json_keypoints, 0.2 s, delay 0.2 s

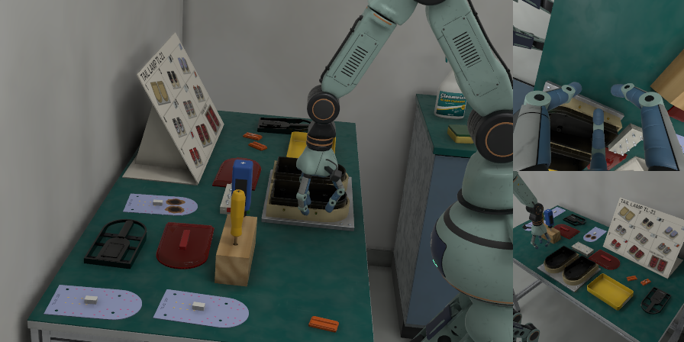R 364 8 94, 0 0 -100, 100 -1 0, 48, tips 0 -37 147, 26 15 147, -25 14 147. Base. Camera 381 1595 871, 7 -91 -40, -99 -10 6
{"arm": {"points": [364.4, 8.2, 214.4, 330.2, 8.6, 94.5, 397.9, 7.6, 94.3], "thumb": [0.0, -37.1, 147.1], "index": [25.9, 15.0, 147.2], "middle": [-24.7, 14.2, 146.8]}, "base": [0.0, 0.0, 0.000]}

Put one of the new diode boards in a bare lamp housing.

{"arm": {"points": [374.3, 108.2, 216.3, 356.4, 109.1, 96.4, 391.3, 108.1, 96.3], "thumb": [0.0, -24.7, 145.0], "index": [17.5, 9.7, 144.0], "middle": [-17.4, 9.9, 144.5]}, "base": [0.2, 0.0, 0.000]}
